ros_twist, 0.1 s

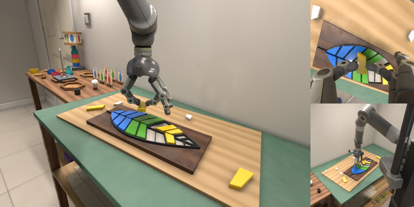R 501 266 94, 3 -1 -100, 90 -44 3, 18, tips 0 -23 159, 30 99 175, 0 19 160, -30 94 176. Base. Camera 356 -275 339, 31 87 -39, 95 -31 6

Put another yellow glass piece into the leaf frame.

twist: {linear: {x: 0.048, y: -0.245, z: -0.040}, angular: {x: -0.02, y: -0.03, z: 0.21}}
gripper: {position: 0.004}
thumb: {thumb_x: 0.000, thumb_y: 0.000, thumb_z: 0.000}
index: {index_x: 0.000, index_y: 0.000, index_z: 0.000}
middle: {middle_x: 0.000, middle_y: 0.000, middle_z: 0.000}
ring: {ring_x: 0.000, ring_y: 0.000, ring_z: 0.000}
cmd_vel: {linear: {x: 0.000, y: 0.000}, angular: {z: 0.00}}
